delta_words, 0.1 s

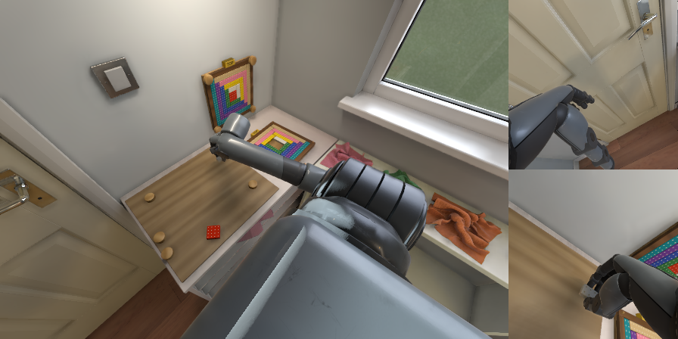R -133 560 525, 1 100 -1, -65 1 76, 17, tips 17 30 123, 25 64 125, 6 65 124, -13 41 57. L -643 403 -155, 0 100 0, 77 0 -64, 96, tips 17 13 122, 29 -106 123, 6 -107 125, -18 -107 121. Base. Head -50 51. Camera 639, 0 78 63, 100 0 0

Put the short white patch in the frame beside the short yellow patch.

R right 45 away 25 ccw 2 close 15t501510498i500494498m500496499r500501499 L right 0 E501500
